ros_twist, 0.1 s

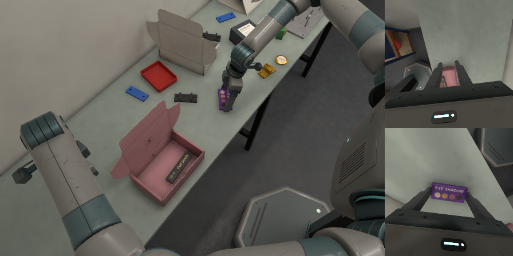R 551 -281 815, 12 6 -99, -45 90 0, 109. L 726 339 1093, 0 0 -100, 97 -22 0, 40. Base. Camera 369 466 1825, 21 -47 -86, -91 -42 1

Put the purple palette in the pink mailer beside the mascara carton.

right_twist: {linear: {x: 0.003, y: 0.002, z: 0.166}, angular: {x: 0.00, y: 0.00, z: 0.00}}
right_gripper: {position: 0.107}
left_twist: {linear: {x: 0.000, y: 0.000, z: 0.000}, angular: {x: 0.00, y: 0.00, z: 0.00}}
left_gripper: {position: 0.040}
cmd_vel: {linear: {x: 0.000, y: 0.000}, angular: {z: 0.00}}
